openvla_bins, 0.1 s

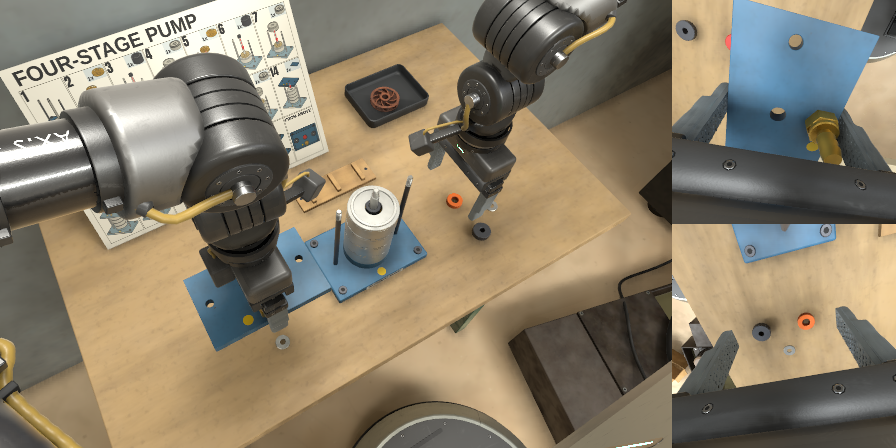R 182 -58 746, -3 49 87, -50 -76 41, 95. L -92 73 582, -3 49 87, 50 76 -41, 94. Camera 739, 3 -49 -87

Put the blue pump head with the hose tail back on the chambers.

140 129 140 128 128 128 220 141 115 129 128 128 128 161
